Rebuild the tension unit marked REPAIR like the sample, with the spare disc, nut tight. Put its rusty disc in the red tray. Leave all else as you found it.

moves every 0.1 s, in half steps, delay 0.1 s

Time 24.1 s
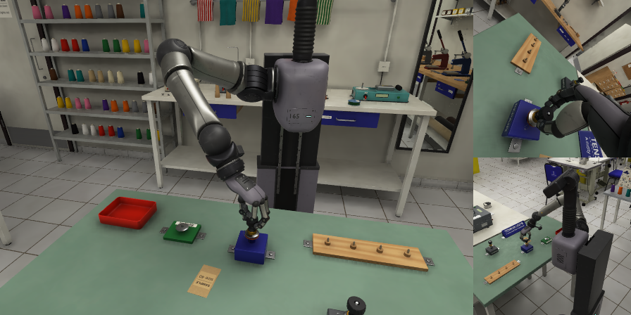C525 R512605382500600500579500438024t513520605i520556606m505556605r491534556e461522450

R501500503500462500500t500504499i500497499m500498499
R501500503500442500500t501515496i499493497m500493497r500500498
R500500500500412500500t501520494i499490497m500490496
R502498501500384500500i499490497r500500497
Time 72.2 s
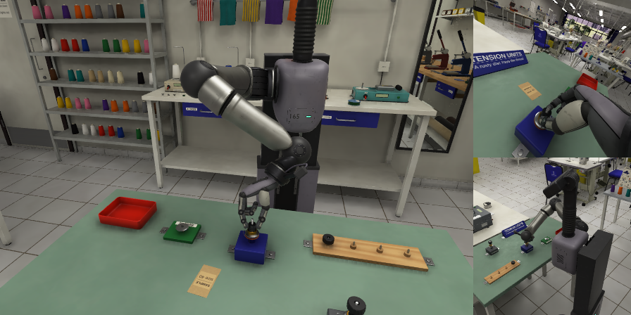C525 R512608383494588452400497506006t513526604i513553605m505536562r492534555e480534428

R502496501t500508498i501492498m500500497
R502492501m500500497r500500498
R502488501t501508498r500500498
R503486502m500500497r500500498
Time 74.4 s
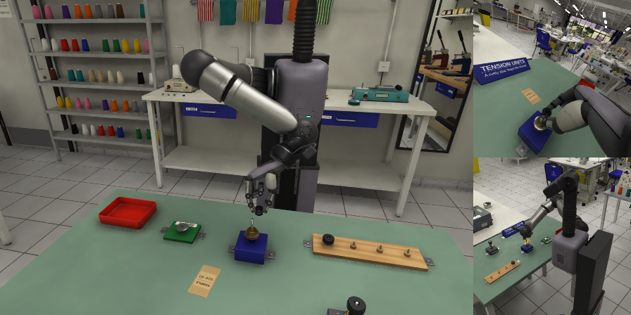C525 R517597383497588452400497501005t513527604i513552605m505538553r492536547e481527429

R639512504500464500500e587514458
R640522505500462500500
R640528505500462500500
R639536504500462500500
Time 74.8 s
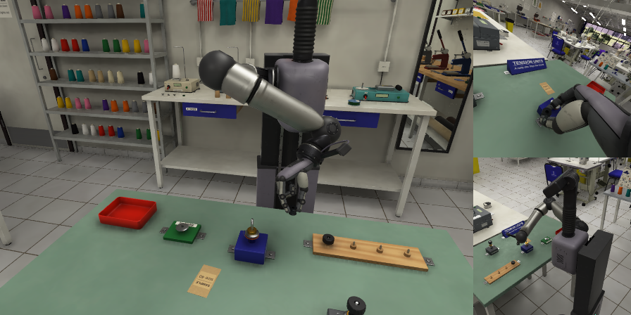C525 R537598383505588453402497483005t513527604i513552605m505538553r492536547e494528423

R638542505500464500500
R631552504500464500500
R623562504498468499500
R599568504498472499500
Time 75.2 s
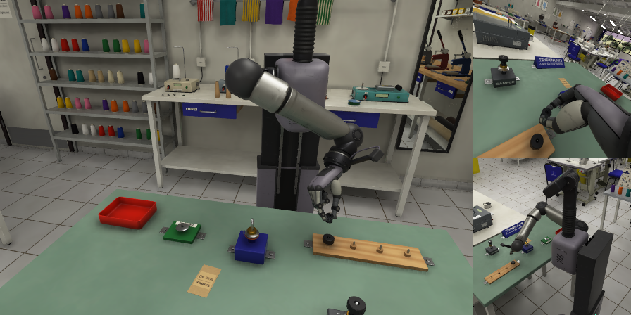C525 R558604384514588455407496464005t513527604i513552605m505538553r492536547e509532418

R574570503499480497500
R546558504501486498500
R526544503
R511526502500496500500
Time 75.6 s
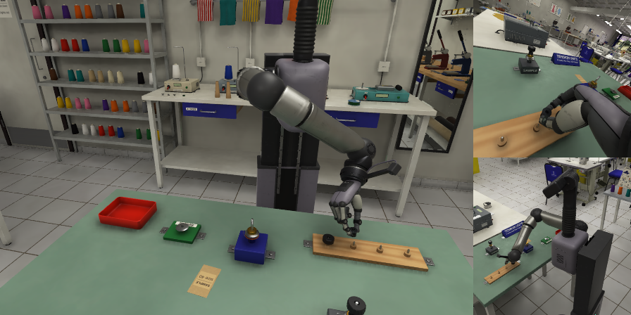C525 R572614384520588456412497453005t513527604i513552605m505538553r492536547e521539417

hold
hold
hold
R502500501
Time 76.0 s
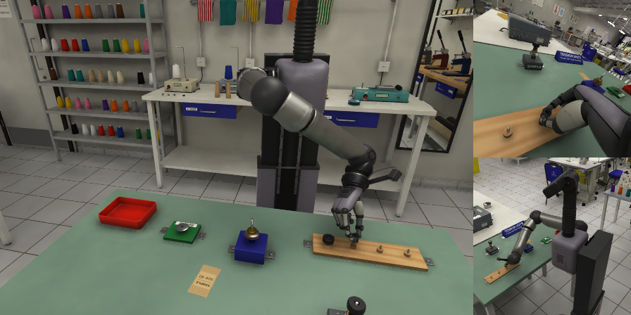C525 R573618384521588457413497451005t513527604i513552605m505538553r492536547e522541417

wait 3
R499502502
R499506502
R499510502
R500512500
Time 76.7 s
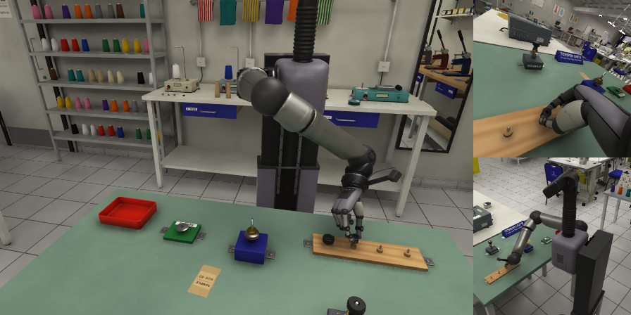C525 R573618384521588457413497451005t513527604i513552605m505538553r492536547e522542417

R502514501
R502512501
R502510501
R500506500
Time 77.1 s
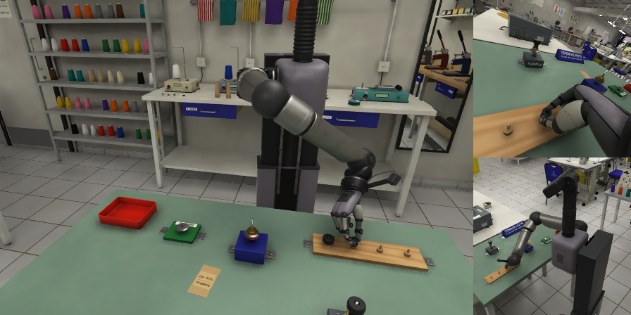C525 R573620384521588457413497451005t513527604i513552605m505538553r492536547e523543417

hold
hold
hold
hold
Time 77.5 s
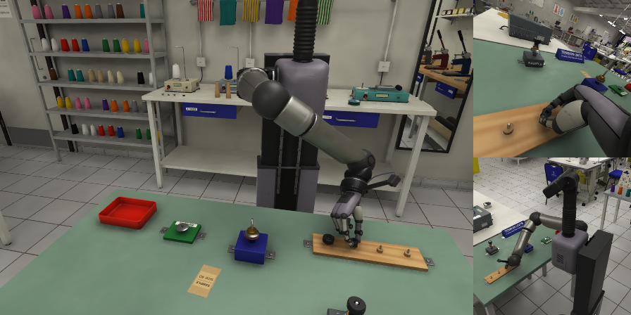C525 R573621384521588457413497451005t513527604i513552605m505538553r492536547e523544417

hold
R499500502
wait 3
R499498502t500506498i501494498
R499496502t500502499i500498499
R500492500t500499500i500501500
R502486501t500498500i500502500
R502476501t500497500i500503500
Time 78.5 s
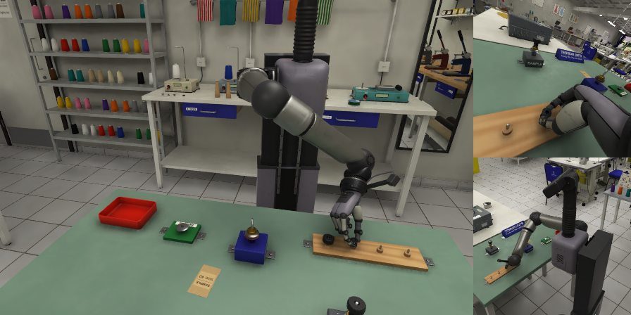C525 R573621384521588457413497451007t513526604i513553605m505538553r492536547e523543417

R497464501t500496500i500504500e488482500
R483448502502504501500t500492500i500508500m500498503r500499504e472474500
R461436500504510500500m500498506r500498505
R431430500508520502500m500499507r500498505
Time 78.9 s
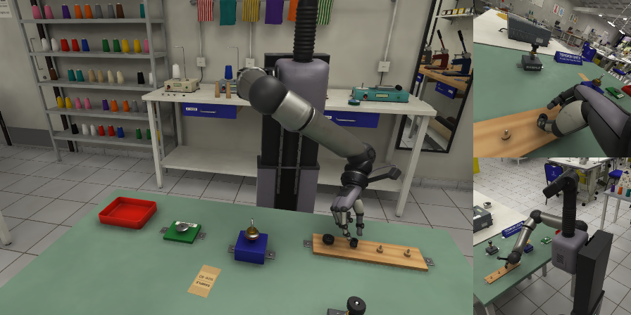C525 R572615384520588457412497452015t512520604i513559605m505537554r492535549e521541417

R406434499511526502500m500500505r500499504
R388442498514530504500m500501504r500500503
R376452498514534504500
R372458498516536505500
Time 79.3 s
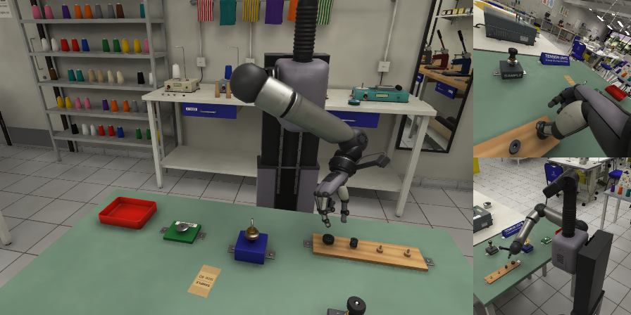C525 R558606384514591460407498464019t512517604i513562605m505536561r492533554e510534418

R369464499516536505500r500500501
R368470498516536505500
R368476498516536505500
R368482498516536505500e417494535
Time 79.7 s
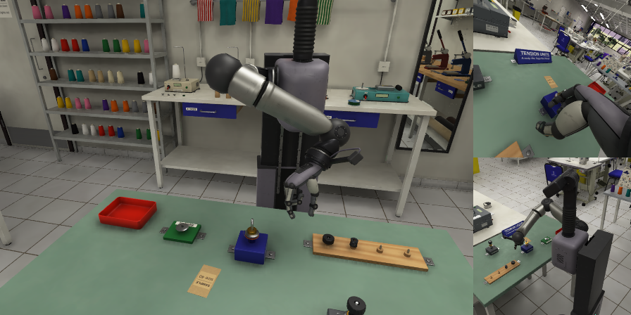C525 R537600383505594466402499482020t512517604i513562605m505537562r492534555e496529422

R372488498516536505500e422502536
R386500497513532505500
R406512499510526503500
R440532500
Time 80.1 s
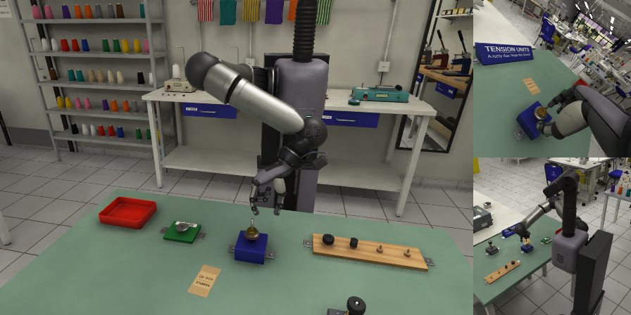C525 R517599383498596473400498500020t512517604i513562605m505537562r492534555e484529427

R469546501503508502500
R490554501502504501500
R499554502
R502544501
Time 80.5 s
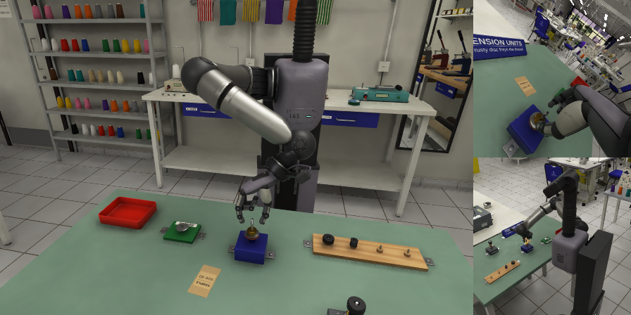C525 R511606383496597475400497505020t512517604i513562605m505537562r492534555e481532428

R502530501
R502516501
hold
hold
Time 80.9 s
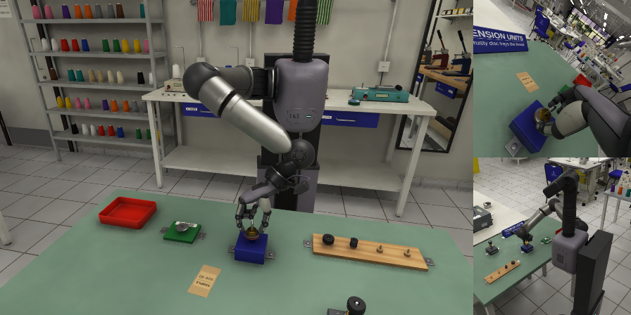C525 R511611383495597475400497506020t512517604i513562605m505537562r492534555e482534427

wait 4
R503498502
hold
hold
Rt500505500i499496500
hold
Ri500495500
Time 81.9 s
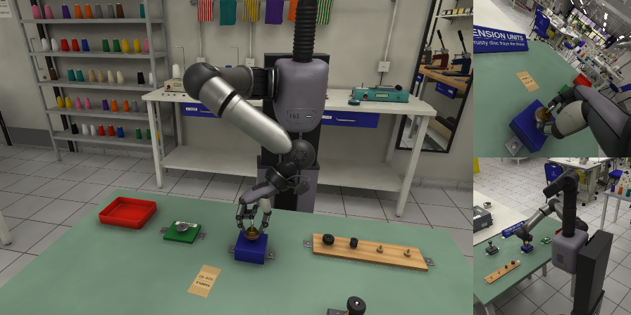C525 R512611383495597475400497506017t512519604i512560605m505537562r492534555e482535427

Rt500504500i500495500
Rt500504500i500495500
Rt500504500i500495500
Rt500502500
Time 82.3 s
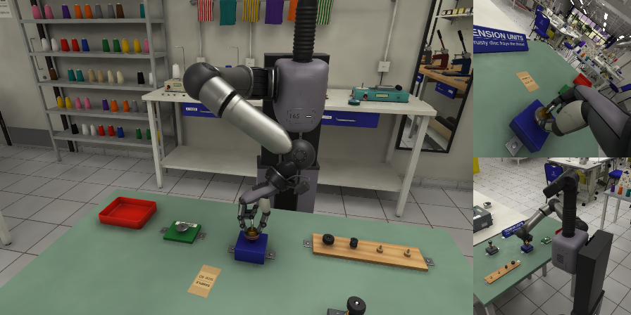C525 R512611383496597475400497506010t513523605i512555606m505537562r492534555e482535427

Rt500503499i501496499m500500499r500500499
R502496501m500500498r500500498
R502492501t500505499i501495499m500500497
R502484501r500500498
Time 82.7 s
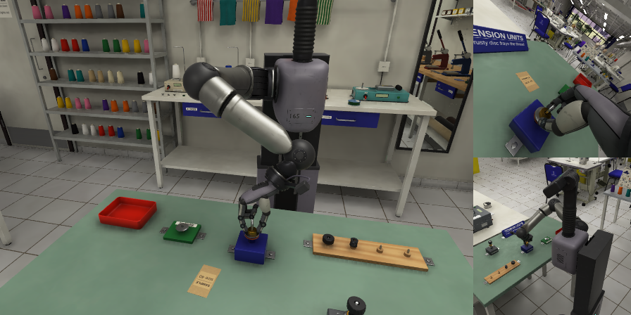C525 R512611383495597475400497506009t513524604i513554605m505537561r492534554e482535427

R502476501
R502472501
R502474501
R502480501
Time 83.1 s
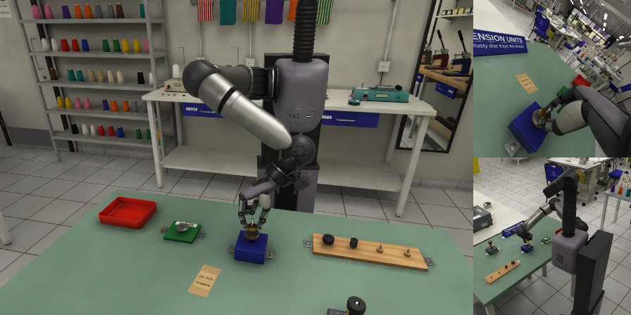C525 R512608383495597475400497506009t512524605i513554606m505537559r492534553e481533427

Rt501504499m500500499r500501499
hold
hold
hold
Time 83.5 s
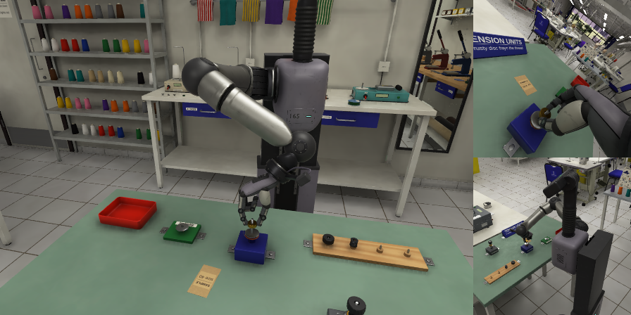C525 R512606383496597475400497506009t513524605i513554606m505537558r492534552e481532428

R502496501
R502492501
R503482502
R503474502
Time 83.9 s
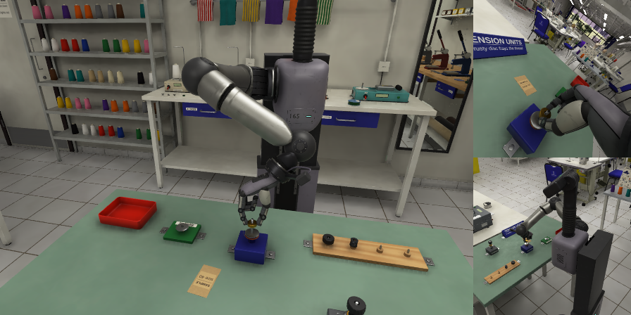C525 R511605383496597475400497506009t513524604i513554606m505537558r492535552e481532428

R503466502
R506460501500498500500
R525460501500492500500
R551464499500484500500
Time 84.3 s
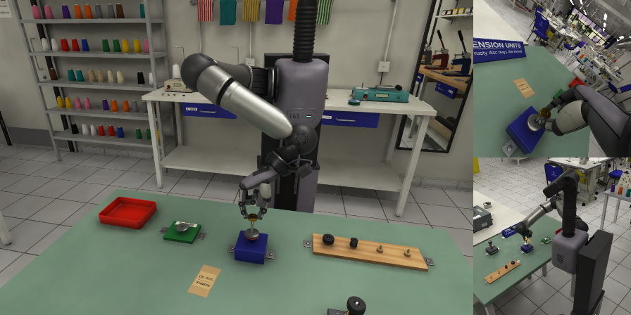C525 R512600383496597475400497505009t513524605i513554606m505537558r492535552e480530429

R586474499500474500500
R614484499499466502500e564494470
R633496498500460500500e578500464
R642506498500458500500e588508463
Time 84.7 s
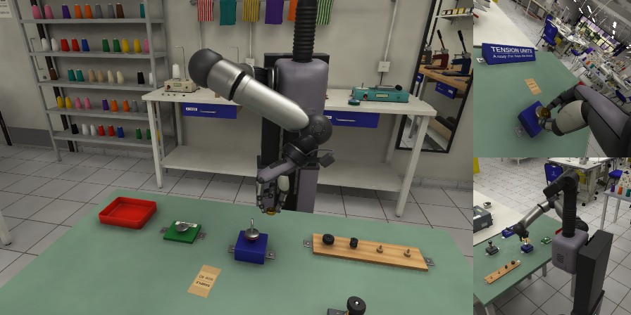C525 R524597382499597475400497492009t513524605i513554606m505537558r492535552e486527427

R647512497500456500500e594512464
R649518498500456500500
R647522497500456500500
R646528499500456500500
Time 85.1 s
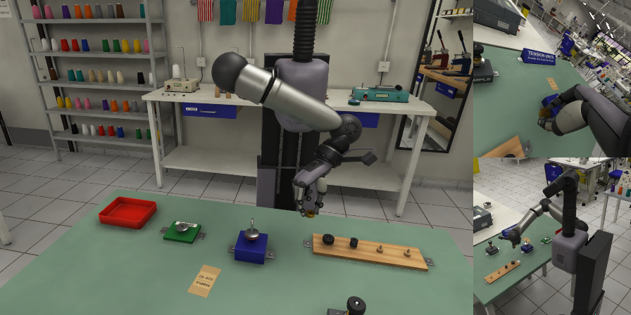C525 R546599382504597475405496469009t513524605i513554606m505537558r492535552e500528421

R644534498500456500500
R642540498500456500500
R637548498498458499500
R629558500499460497500
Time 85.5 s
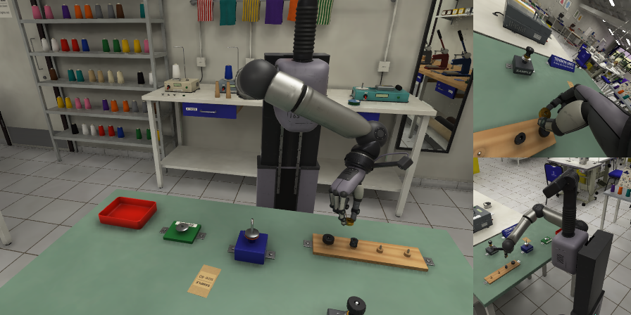C525 R568604381509597477414496448009t513524605i513554606m505537558r492535552e516532418

R608564500499466497500
R583566500501474498500
R554556499500484500500
R531544499
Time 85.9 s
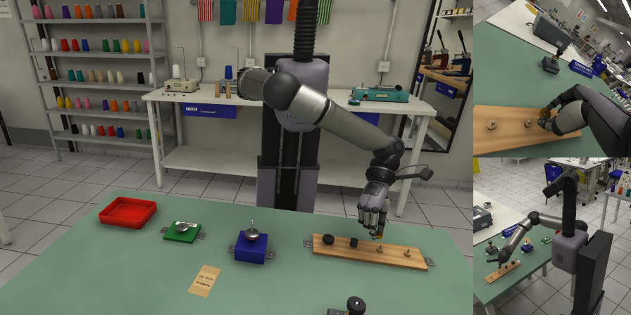C525 R585614381514597480425497434009t513524605i513554606m505537558r492535552e529539418

R513526501498496499500
hold
hold
hold
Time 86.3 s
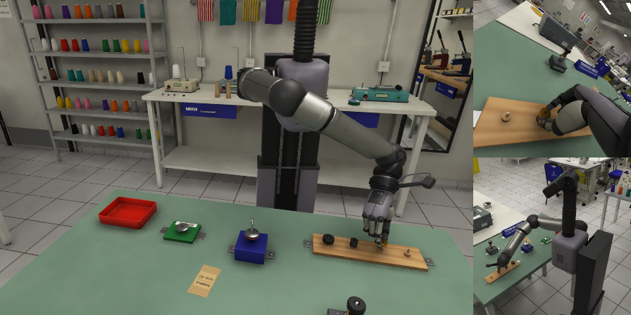C525 R588618381514597480426497432009t513524605i513554606m505537558r492535552e533543419

hold
hold
hold
R499500502
R497500501
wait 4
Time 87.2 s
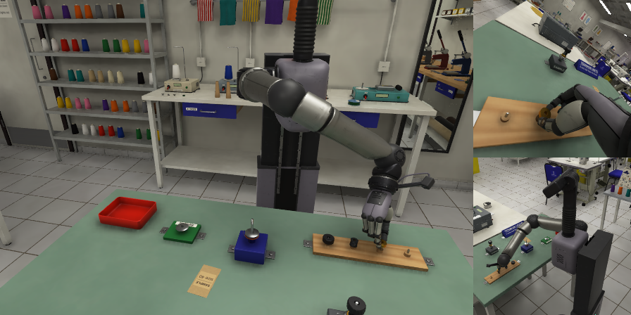C525 R587619381514597479426497432009t513524605i513554606m505537558r492535552e533543419

R501500503
R501504503
R501508503
R501512503
R500514500
R500514500
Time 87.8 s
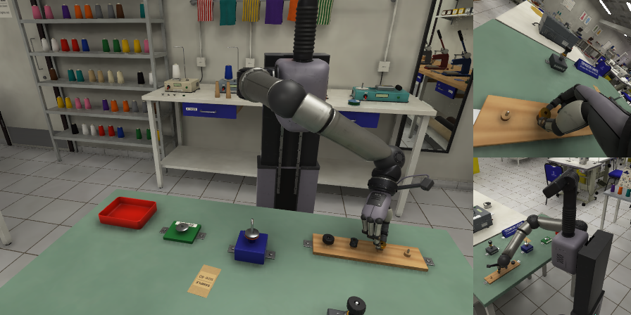C525 R587620381514597479426497432009t513524605i513554606m505537558r492535552e533544419

R500512500
hold
hold
hold
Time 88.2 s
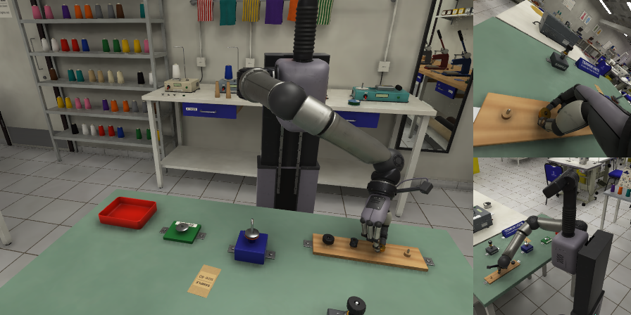C525 R587622381514597479426497432009t513524605i513554606m505537558r492535552e533545419

hold
R501498503t500502500i500498500
R501496503t499500500i500499500
R501490503t500498500i500501500
R502484501t500497500i500503500
R500472500t500496500i500504500
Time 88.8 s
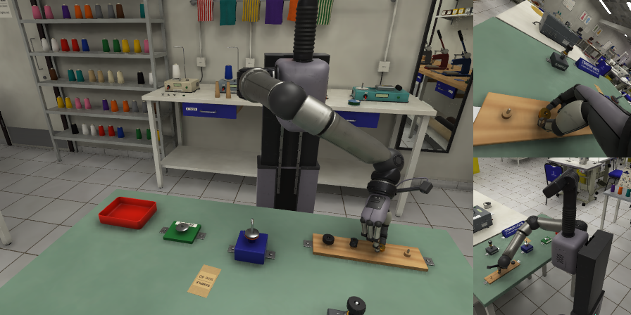C525 R587622381514597479426497432011t513522605i513555606m505537558r492535552e533545419

R497460501t500493500i500509500m500500501r500500501
R478446501498506499500t500491500i500511500m500500502r500499502
R454434504497514498500i500508499m500499503r500499503e453462494
R422432503492524498500m500500503
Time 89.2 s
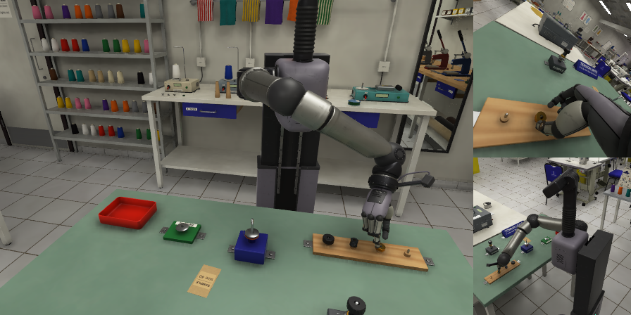C525 R587617381515597479426497433021t513516605i513563606m505537559r492534553e532541419

R398438506490532497500
R378448508489536496500r500500501
R369456507489540496500
R363462509489542496500
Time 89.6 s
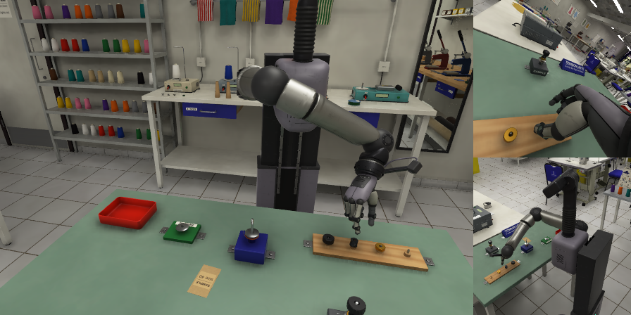C525 R573607381513595473417495444027t513512605i513567605m505537562r492534555e521535418

R362468508488542497500
R362472508488542497500
R362476508488544497500
R362480508489544496500e401490528
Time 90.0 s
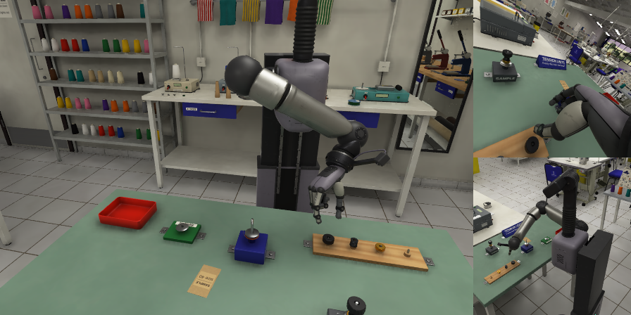C525 R552602382508593465407494463028t513512605i513567605m505537562r492534555e505530420

R362484508489544496500
R362488508489542496500
R366494508488542497500
R380504507488538497500
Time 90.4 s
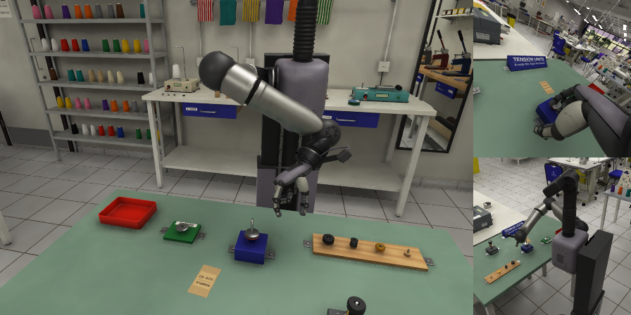C525 R530599382502591458401496486028t513512605i513567605m505537562r492534555e490528424

R402516506490532497500
R435534504
R466552503
R487564502499504502500
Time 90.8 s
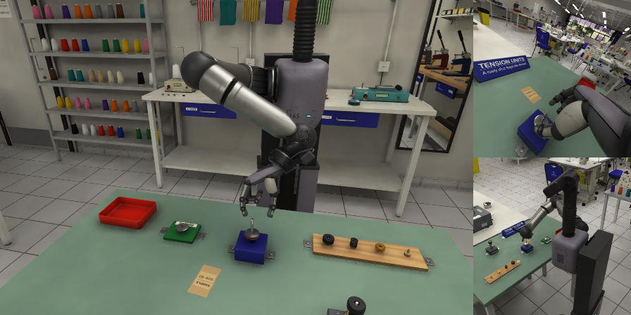C525 R513601383496588453400497504028t513512605i513567605m505537562r492534555e480529429

R499564502
R502552501e507536488
R502538501e505528491
hold
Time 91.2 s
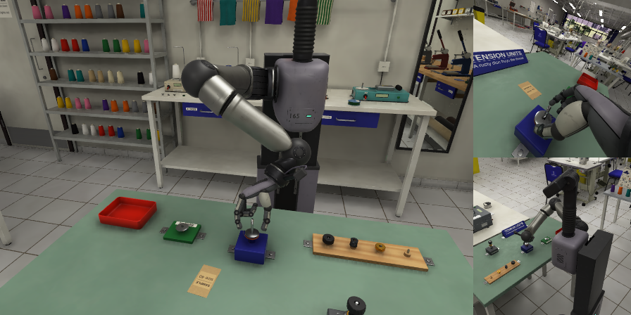C525 R511610383494588453400497506028t513512605i513567605m505537562r492534555e481534427

hold
hold
R503500502
hold
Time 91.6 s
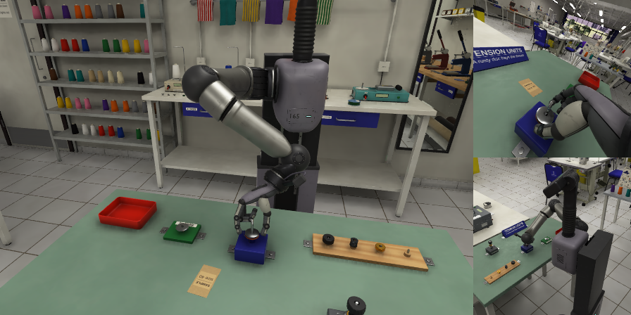C525 R511613383494588453400497506028t513512605i513567605m505537562r492534555e481536427

hold
hold
hold
R504498500
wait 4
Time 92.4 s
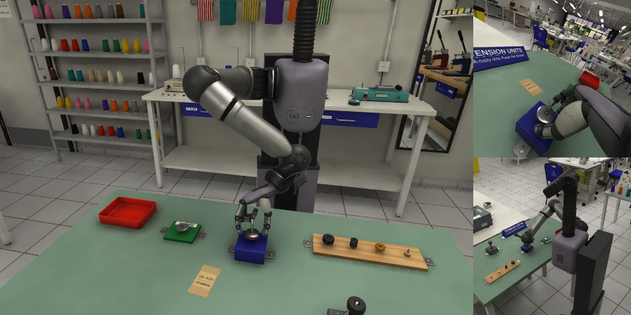C525 R512613383494588453400497506028t513512605i513567605m505537562r492534555e481536427

Rt500505500i500495500
hold
Rt500505500i500495500
Rt500505500i500496500
Rt500505500i500496500
